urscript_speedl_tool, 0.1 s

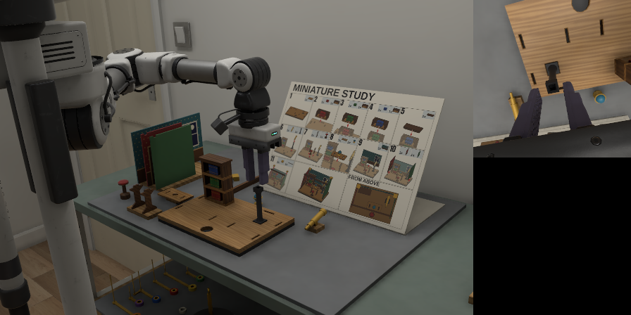R 17 409 1040, 1 100 0, -72 1 70, 28. Base. Camera 543, -2 33 94, 100 7 0

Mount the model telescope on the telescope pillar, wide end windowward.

speedl(in_tool([-0.051, -0.078, -0.154, 0.00, 0.00, 0.00]), a=5)
rq_move(182)
set_base([0.000, 0.000, 0.00])
